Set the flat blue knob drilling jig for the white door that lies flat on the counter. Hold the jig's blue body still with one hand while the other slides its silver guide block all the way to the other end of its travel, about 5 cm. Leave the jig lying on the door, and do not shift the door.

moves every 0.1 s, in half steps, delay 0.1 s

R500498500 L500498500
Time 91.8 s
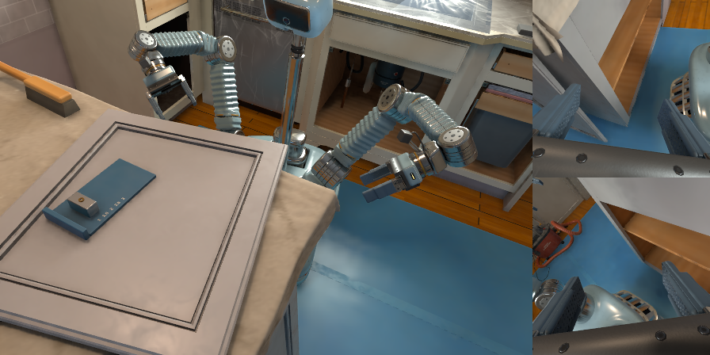C544 R446662480554553435416533457094e467655573 L573663411421560495520534592094e612648490

R500492500 L500492500
R500480500e500484500 L501480502e500484500
R500464503e500466500 L500464503e501466502
R500448503e500452500 L500448503e500452500
R501440502e499450498 L500440500e498450497
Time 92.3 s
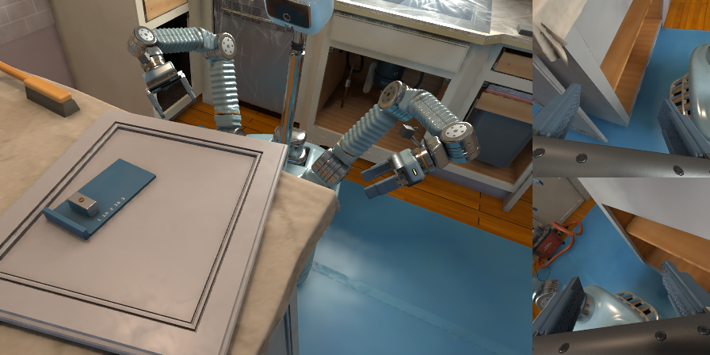C544 R446657480554553435416533457094e467652573 L573658411421560495520534592094e612645490

R500442500e499450498 L500440500e498450497
R500448500e500452500 L501448502e500452500
R501452502e500452500 L501450502e501452502
R501450502e500452500 L501450502e500452500
R501450502e500452500 L500450500e500452500
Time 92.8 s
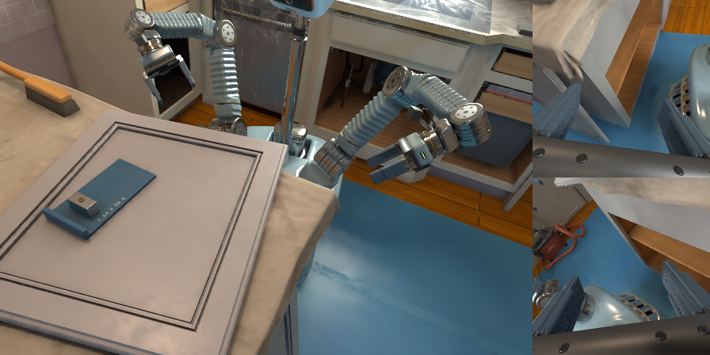C544 R446645480554553435416533457094e467641572 L573646411421560495520534592094e612634490

R498454501e501454502 L498454501e501452502
R500466500e502458503 L498466501e503456505
L501482502
R501494502 L501494502
hold
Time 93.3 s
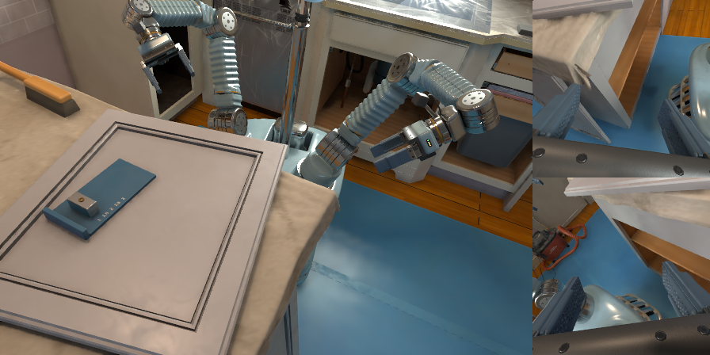C544 R446637480554553435416533457094e467631573 L573639411421561495520534592094e612624490

hold
hold
R497496500500500500474 L497496500500500500460
R485486496498504501500 L484488499501498502460
R472476488500508503500 L468478496502496503460
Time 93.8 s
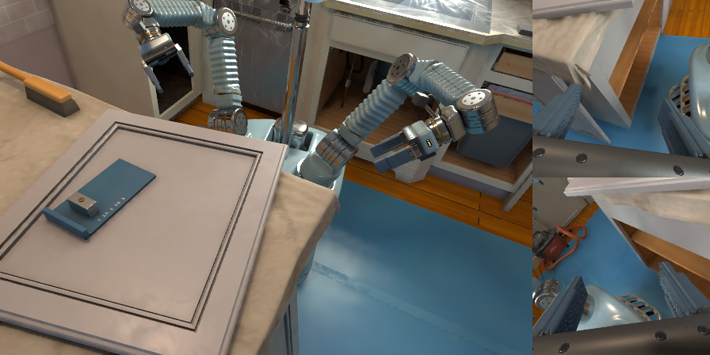C544 R446637480554553435416533457080e467631573 L572638410421560495520534592087e612624490

R454464473501514504500 L445468492505492504460
R442458455500518507500 L425464487506490505460
R434454434500522507500 L405462483507488507460
R435454418499524508500 L393462482507488507463
R441460405500526510500 L385466483507486507500
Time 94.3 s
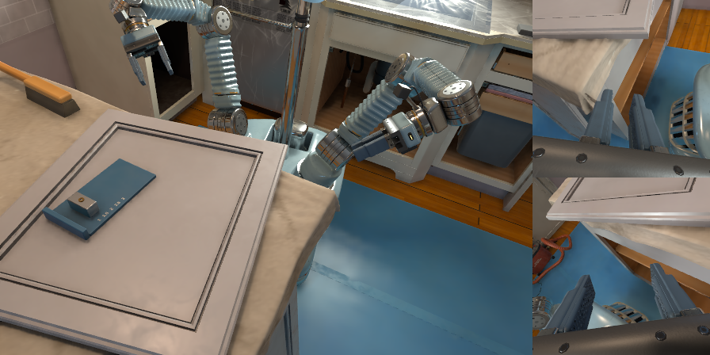C544 R433629470543555428410529468068e464626564 L556631408419558492512531594015e610623488

R449466399500526510500 L385470483507486507500
R457472393500526510500 L384474481509486509500
R464476389499526508500 L384476481509486509500
R470480387497526510500 L386480480509484509500
R474482386497526510500 L384484481509484509500
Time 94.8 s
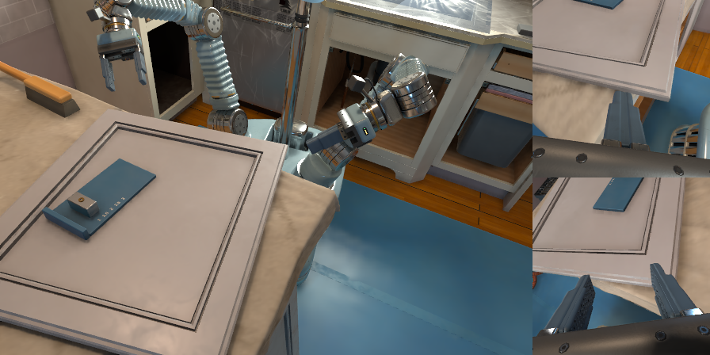C544 R422622443521558422403521489068e456621544 L526625402417554486499523597000e601621481

R480486384498526511500 L384486481509486509500
R484488387500526510500 L384488481509486509500
R491492386500526510500 L386490480509486509500
R495492391497526510500 L390492482507486507500
R499496418497520507500 L419494486505490507500
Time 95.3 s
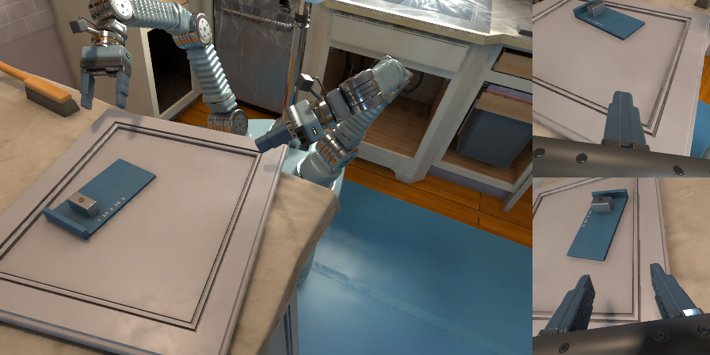C544 R418620418502559420401514508068e450620531 L501623398416550481487516598000e591620475

R501496453498512504500 L454496493502494503500
R503496476 L477496499502496503500
R502498482498504501500 L482496498
R501498480500504503500e505498482 L481496497501496502500
R501498480500504503500e512496479 L481498497
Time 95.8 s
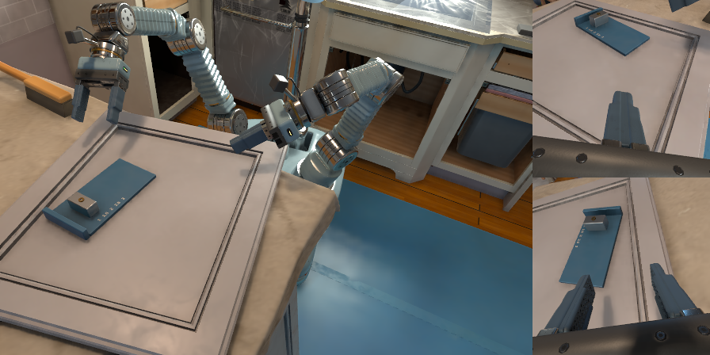C544 R417621407494559419402512516068e447621522 L490623396415549478483513598000e584620471

R505498479500504503500e520494476 L482496498501498502500
R504496478500506503500e523494474 L482498498501498502500
R505492479500506503500e524494476 L481498497
R503492483500506503500e518496477 L482496498501498502500
R501496480500506503500e518498473 L478496496501496502500
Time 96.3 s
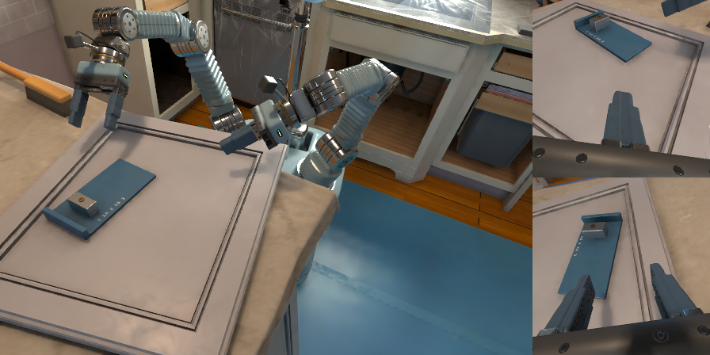C544 R418620402490558419402510519068e451620517 L485623395415548477481512597000e581620469

R503502449501512504500e539498441 L448498492503492505500
R508504417500520507500e569502400 L415502486506490505500
R516506394500524510500e589514369 L391504481507488507500
R516504391500526510500e593534354 L386506480509486509500
R519504401500524510500e583552357 L395508483509486509500
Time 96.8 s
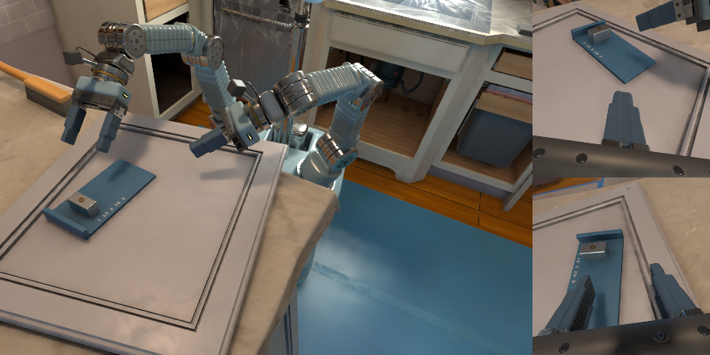C544 R419622386477558422405506532068e463621500 L468624392416547473473507596000e569622465

R520506413499522508500e569568361 L406508485507488507500
R521506432497518507500e548574381 L426508488505490507500
R518504449499512506500e527574398 L445506492503492505500
R514500471e510552437 L469502497
R508498487500502503500e501526470
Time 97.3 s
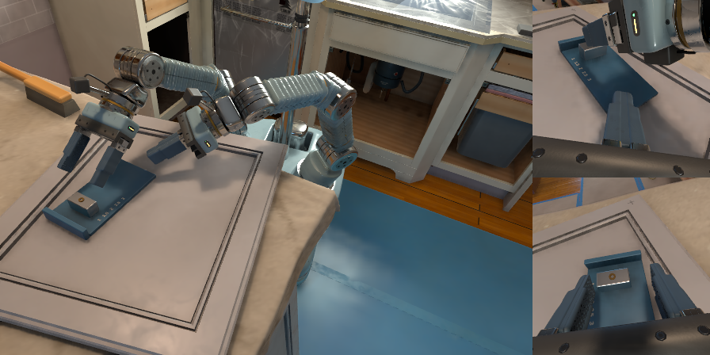C544 R423624368462557427411500546068e477635470 L449627388416544469465500594000e552627461

hold
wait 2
R500496503
hold
L502494503
hold
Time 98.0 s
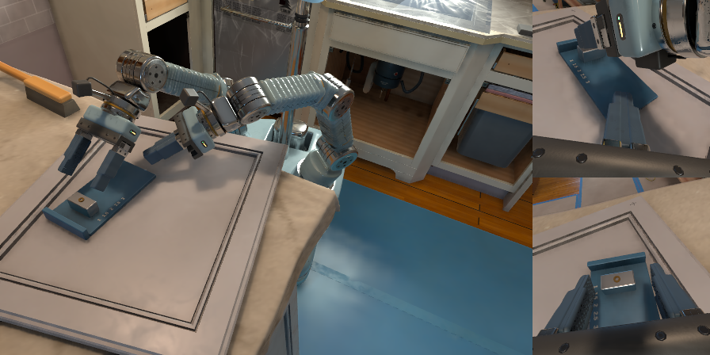C544 R424624367462556427411500546068e477638466 L448627388416544469465500594000e551628460

hold
hold
R506502498 L497502495
R509508491 L491512491
R510518486 L489524488
R505524482 L491530491
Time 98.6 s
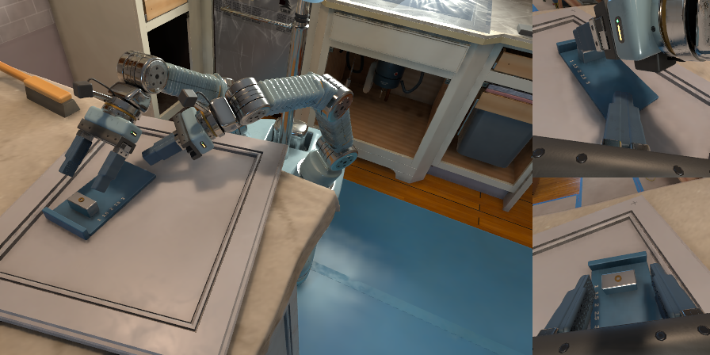C544 R424624366462556426411500546068e478639466 L447627387416544469465500594000e550628460

R503528483 L495532496
R499528484 L500528500500498500500
R496524488 L501522502
R496520491 L502520503
R498516494 L501522502
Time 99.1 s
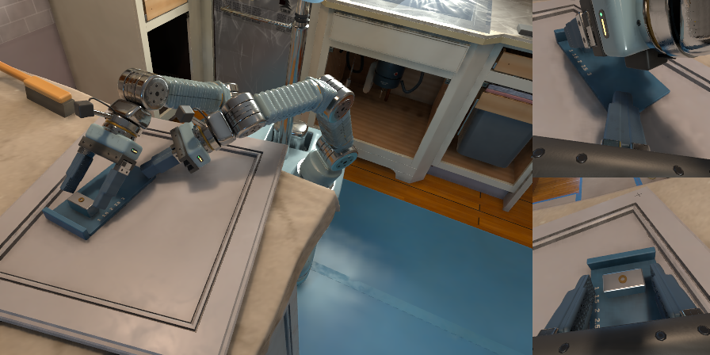C544 R424632362462556427411500546068e481641464 L446634386416543468464500593000e551628460

R499512496500498500500 L500528500
L499530498
R497502500
hold
hold
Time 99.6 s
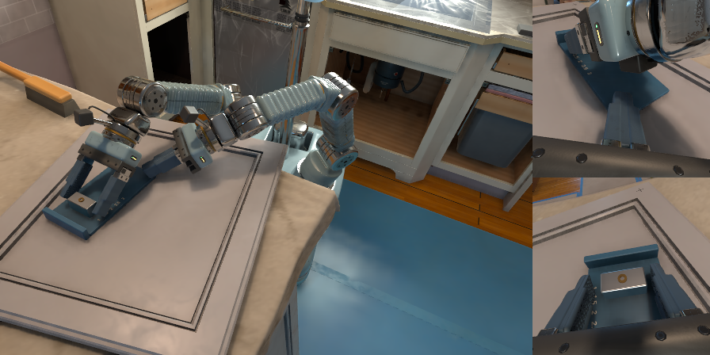C544 R424634361462556426411500546068e482641463 L447634386415540467464500593000e553627460

hold
hold
hold
R501494502
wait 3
R498498501500500500460 L497532500
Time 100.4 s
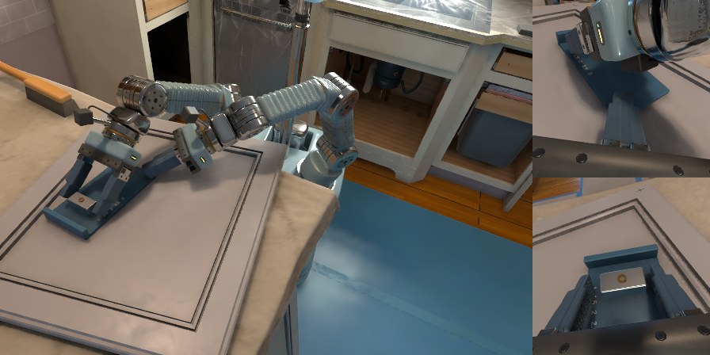C544 R424634361462556426411500546068e482641463 L447634386415540467464500593000e553627460

R500498500500500500460 L496534498
R500498500500500500460
R501498502500500500460
R505498507500500500490
R508498514498500501490
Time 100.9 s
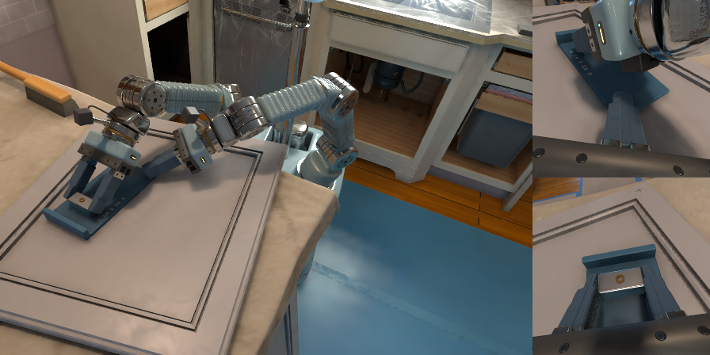C544 R424634361462556426411500546049e481641463 L447634386415540467464500593000e553627460

R513498522498500501490 L496534501
R515498529
R517498532e544488521
R517498532e541490520
R516498530e537490521
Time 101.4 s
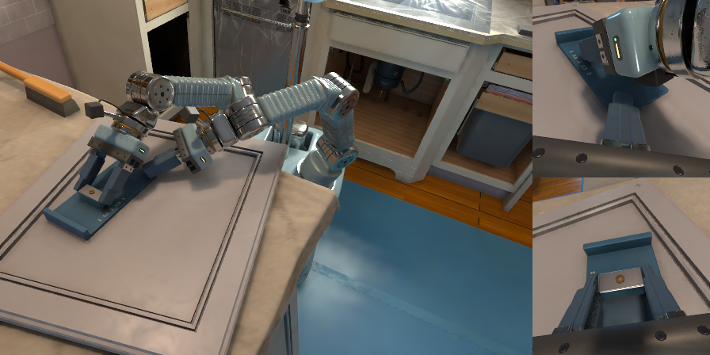C544 R427634367462555426411500545049e489638468 L447634386415540467464500593000e553627460

R515498529e531488520
R513498522e526492516
R510498518e518494512
Re511496505
hold
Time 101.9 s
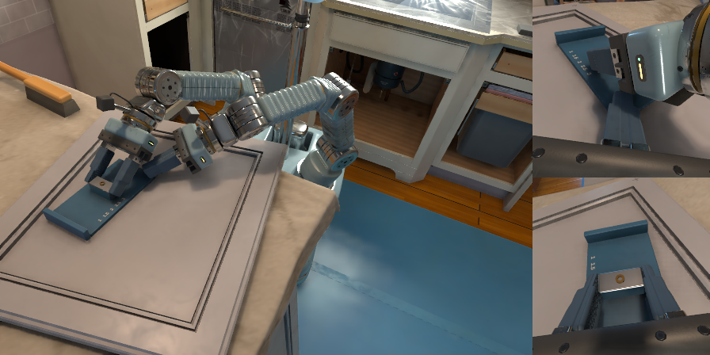C544 R429634373462555426411500545049e496636472 L447634386415540467464500593000e553627460

hold
hold
R500498500500500500500
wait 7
R500498500500500500523
L496526498
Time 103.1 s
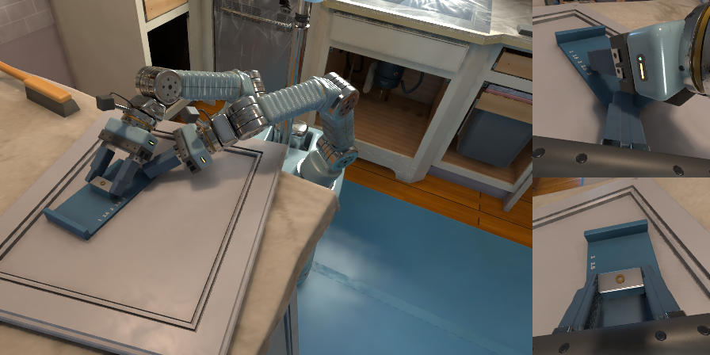C544 R429634373463556426411500545049e496636472 L447634386415540467464500593000e553627460

R498496501 L497516500
R500488503 L501504502
R501480504 L506494505
R502480503 L508490504
R502488503
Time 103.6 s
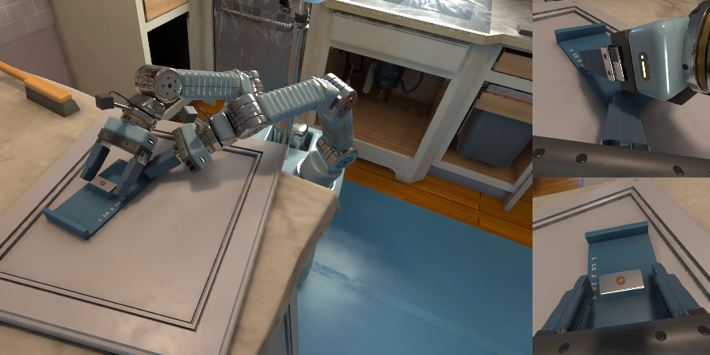C544 R429633372463556426411500545072e495635472 L447634386416543468464500593000e552628460

hold
hold
hold
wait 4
R505482507 L521488505500500500540
R506466513 L544476511500500500540
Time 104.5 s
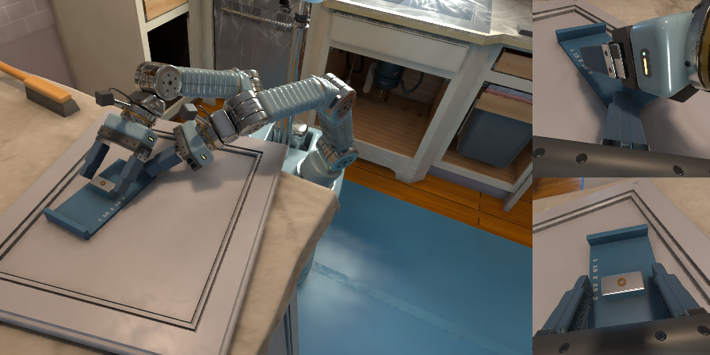C544 R430632373463556426411500545072e495635473 L448634387416544468464500593000e552627460

R506448523 L575464516498500501540
R503440529 L588464521500500500528
R498438536 L599466523
R493440539 L599470526
R489454537 L585476521
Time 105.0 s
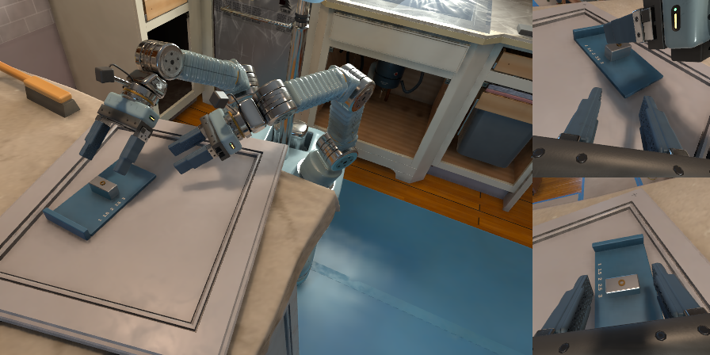C544 R430621378462556426411500545072e491632475 L464627390416543468464500593047e566622466

R489466530 L563484517
R493482517 L533492509
R496490508500502500500 L515496504
hold
R501498502
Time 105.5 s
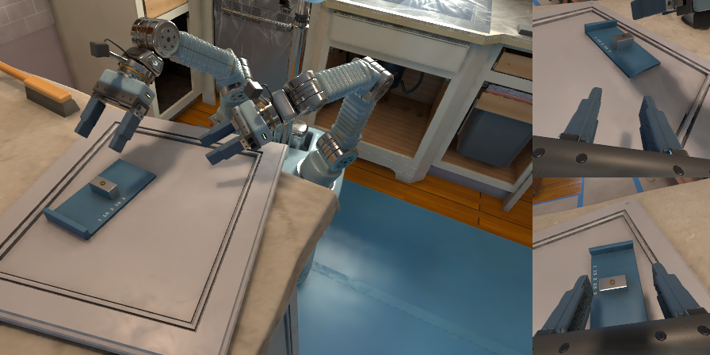C544 R428614383462556426411500546072e487630478 L477624393416544468464500593047e577620470

hold
hold
hold
hold
hold
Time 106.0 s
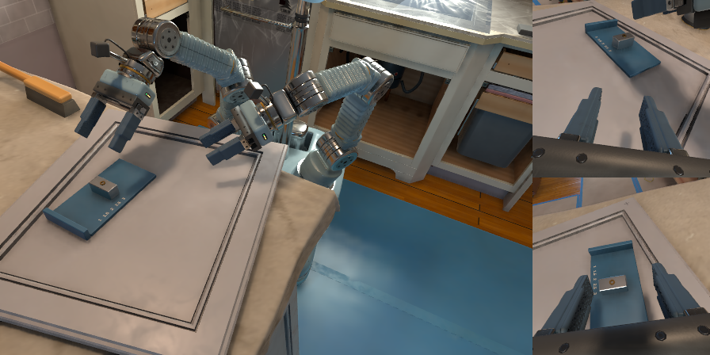C544 R428614383462556426411500546072e488630478 L477624393416544468464500593047e577620470

hold
hold
hold
hold
hold
